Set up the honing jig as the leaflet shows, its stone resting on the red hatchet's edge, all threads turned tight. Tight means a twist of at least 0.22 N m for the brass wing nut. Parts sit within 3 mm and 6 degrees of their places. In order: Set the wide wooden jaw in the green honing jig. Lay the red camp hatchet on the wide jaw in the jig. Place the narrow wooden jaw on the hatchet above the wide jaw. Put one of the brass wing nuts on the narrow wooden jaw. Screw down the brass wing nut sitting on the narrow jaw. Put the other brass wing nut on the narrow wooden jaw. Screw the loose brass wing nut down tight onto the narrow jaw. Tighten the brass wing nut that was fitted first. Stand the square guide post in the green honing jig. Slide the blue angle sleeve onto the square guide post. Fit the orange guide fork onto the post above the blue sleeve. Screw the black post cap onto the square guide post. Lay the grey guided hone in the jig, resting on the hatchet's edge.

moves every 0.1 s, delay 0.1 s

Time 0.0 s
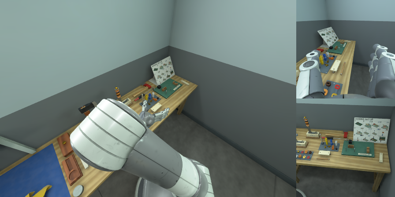C547 R511646365552514584585504447152t500408676i530590678m500590678r470590678e479544271

hold
B502500496
B509500486
B517500472
R502501503 B525499459
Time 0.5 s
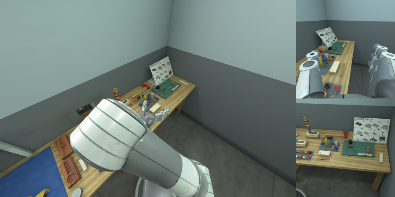C547 R511646365552514584585504447152t500408676i530590678m500590678r470590678e479544270

B532498447
B538498439
B541498434
B543497429
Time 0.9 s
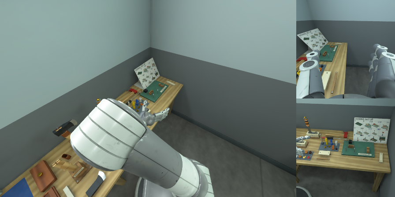C547 R511646365552514584585504447152t500408676i530590678m500590678r470590678e479544268

R501500500 B545497427
B544497430
R501500500 B541497434
B536498441
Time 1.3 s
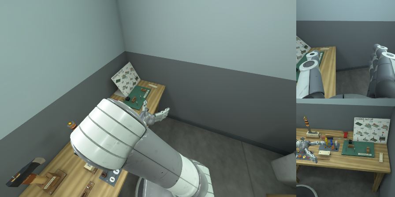C547 R511647365552514584585504447152t500408676i530590678m500590678r470590678e478544267

B531498451
B524499461
R499499499 B516499474
B508499488
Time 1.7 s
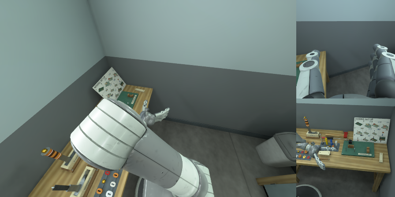C547 R511647365552514584585504447152t500408676i530590678m500590678r470590678e479544269

R498499497 B505499497
B511499500
B523499500
B534500502
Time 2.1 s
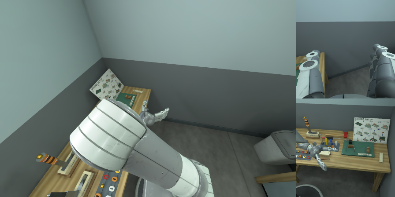C547 R511646365552514584585504447152t500408676i530590678m500590678r470590678e479544271

R501501503 B543500503
B551500502
B557500501
B561500501
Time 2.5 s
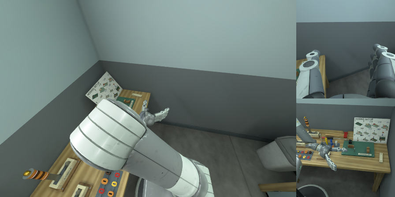C547 R511646365552514584585504447152t500408676i530590678m500590678r470590678e479544268

B564500501
B565500501
B565500501
B562500500
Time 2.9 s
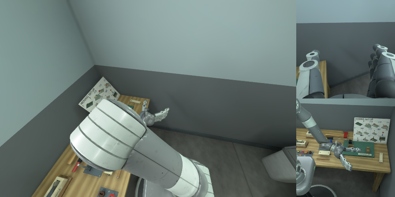C547 R511646365552514584585504447152t500408676i530590678m500590678r470590678e479544268

B557500500
B550500500
B542500500
B533500500
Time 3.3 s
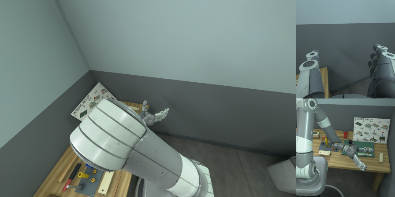C547 R511646365552514584585504447152t500408676i530590678m500590678r470590678e479544268

B523500500
B512500500
B503500502
B499500509
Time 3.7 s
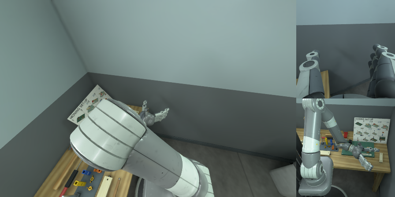C547 R511646365552514584585504447152t500408676i530590678m500590678r470590678e479544271

B499500519
B500500531
B500500542
R499500499 B500500552
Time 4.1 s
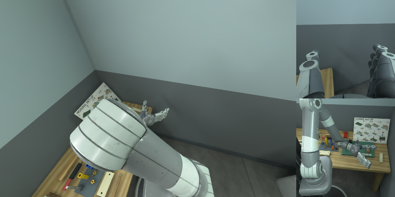C547 R511646365552514584585504447152t500408676i530590678m500590678r470590678e480544272

B500500560
B500500566
B500500571
B500500575
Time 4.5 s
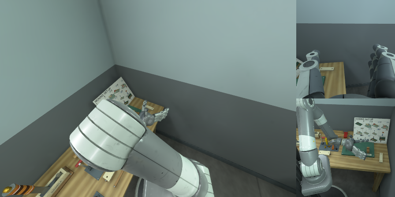C547 R510646365552514584585504447152t500408676i530590678m500590678r470590678e480544273

B500500577
R500500500 B501500576
B501500575
B500500572
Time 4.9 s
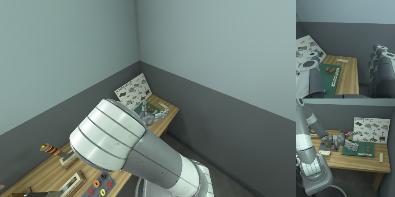C547 R510646365552514584585504447152t500408676i530590678m500590678r470590678e480544273

B500500567
B500500560
B500500552
B500500543
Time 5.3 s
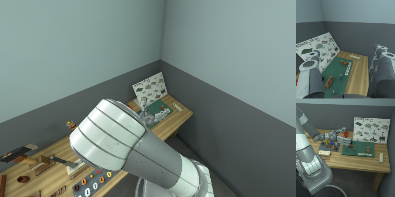C547 R510646365552514584585504447152t500408676i530590678m500590678r470590678e480544272

B500500533
R501500501 B500500522
B500500511
R502500500
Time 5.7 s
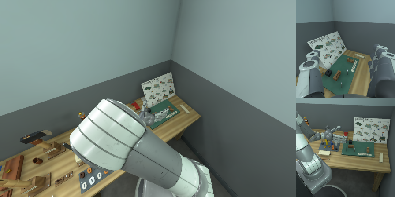C547 R510646365552514584585504447152t500408676i530590678m500590678r470590678e479544272

hold
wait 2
Ri500501500r500501500
Ri500507497r500507497
Ri500517491r500517491
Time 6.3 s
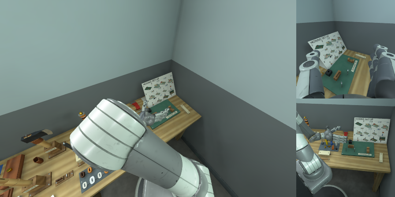C547 R511646365552514584585504447152t500408676i530591678m500590678r470591678e479544271

Ri500524487r500524487
Ri500522487r500522487
Ri500517488r500517488
hold
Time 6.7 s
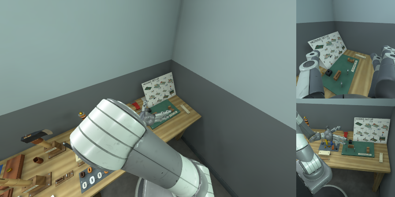C547 R511646365552514584585504447152t500407676i530610668m500590678r470610668e479544271

hold
Ri500505496r500505496
R500501500500501501500t500505500i500506495m500495500r500506495
R500505499502504506500
R501509498505507511500t500504500
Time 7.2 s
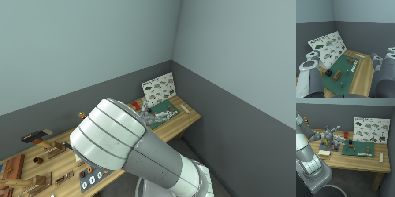C547 R511647365552515584584504447152t500408676i530622659m500589678r470622659e479544271

R502514497508511517500t500504500m500497500
R502519496509514522500t500502501i500501499m500495501r500501499
R503521496510516525500t500509503i500498502m500484504r500498502
R503521496511517526500t500501501i500501499m500497501r500501499
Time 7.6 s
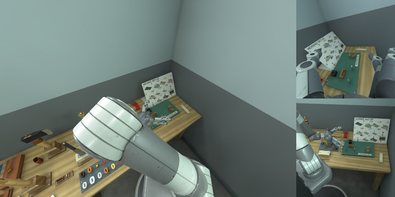C547 R511653363561520577571531436146t500414676i530623658m500583679r470623658e477547276

R503521496510517526500t500508502i500499501m500489502r500499501
R503522496510517526500t500498498i500503497m500508497r500503497
R503521494511517526500t500501500i500501499m500499500r500501499
R502521493511518526500t500496497i500503497m500509497r500503497
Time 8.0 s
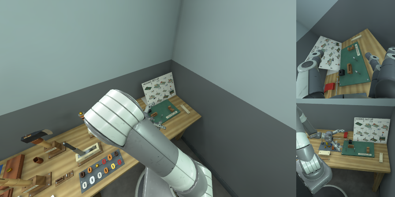C547 R513663361569534564533564431131t500419678i530622659m500574681r470622659e479548282

R501520491511519525500
R500520490512520523500
R498520488512521522500i500504496r500504496
R497520486512522522500t500499500
